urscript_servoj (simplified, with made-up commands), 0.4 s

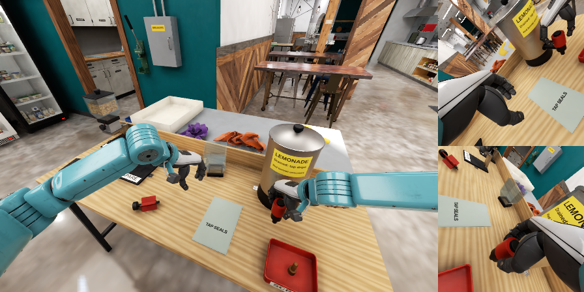R joints 106 34 -124 108 51 -38 67, 505 -101 935, -1 0 -100, 86 52 -1, 46, tips 15 16 124, 24 76 125, 6 77 125. L joints 55 46 -45 119 51 -81 30, 488 182 1009, 0 1 -100, -90 43 0, 40, tips 15 -19 124, 24 -74 125, 7 -74 125. Torso joints 337. Base. Camera 144 19 1409, 80 18 -58, 22 -98 0
right: servoj([1.8580, 0.5852, -2.1679, 1.8786, 0.8904, -0.6566, 1.1718])
right: rq_move(134)
right: set_thumb([0.015, 0.016, 0.124])
right: set_index([0.024, 0.076, 0.125])
right: set_middle([0.006, 0.077, 0.125])
left: servoj([0.9580, 0.8114, -0.7922, 2.0789, 0.8981, -1.4149, 0.5241])
left: rq_move(148)
left: set_thumb([0.015, -0.019, 0.124])
left: set_index([0.024, -0.074, 0.125])
left: set_middle([0.007, -0.074, 0.125])
set_torso([0.337])
set_base([0.000, 0.000, 0.0000])

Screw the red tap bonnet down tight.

right: servoj([1.9573, 0.5345, -2.3402, 1.7246, 1.6524, -0.2905, 0.1575])
right: rq_move(135)
left: servoj([0.9586, 0.8092, -0.7940, 2.0779, 0.8958, -1.4158, 0.5247])
left: set_middle([0.007, -0.075, 0.125])
